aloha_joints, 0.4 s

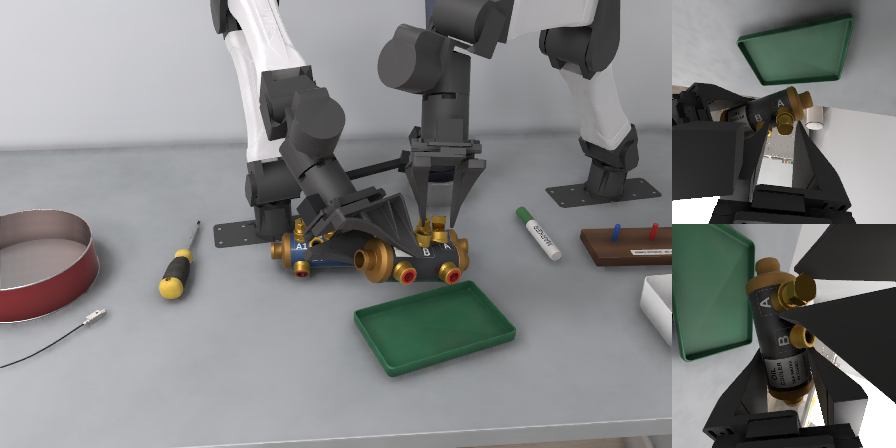R joints 8 -29 145 10 76 71, 359 -172 137, 74 36 -56, 43 38 82, 53. L joints 63 37 49 71 115 45, 317 -116 164, 54 -14 -83, 23 97 -1, 34. Camera 999 -386 636, -82 17 -55, 20 98 0
[1.106, 0.640, 0.848, 1.232, 2.006, 0.780, 0.45, 0.148, -0.514, 2.537, 0.170, 1.320, 1.238, 0.70]

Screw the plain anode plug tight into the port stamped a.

[1.079, 0.477, 1.132, 1.098, 1.996, 1.468, 0.36, 0.148, -0.514, 2.537, 0.170, 1.320, 1.238, 0.56]
